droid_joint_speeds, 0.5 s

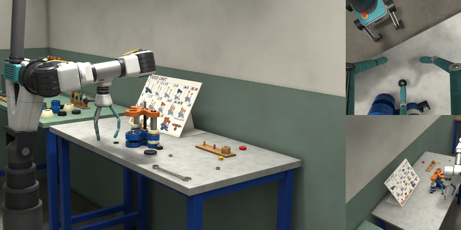R joints 103 12 -104 117 92 -76 70, 446 103 37, 0 -1 -100, 83 56 -1, 88, tips 0 -50 200, 44 25 200, -45 26 200. Torso joints 281. Base. Camera -711 -2015 644, 58 79 -21, 81 -59 1

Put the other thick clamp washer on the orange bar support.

[-0.04, 0.10, -0.05, -0.11, -0.04, 0.04, -1.37, 0.76, 0.000, 0.039, -0.064, -0.032, -0.018, -0.064, 0.033, -0.018, -0.065, -0.002, 0.000, 0.000, 0.000]
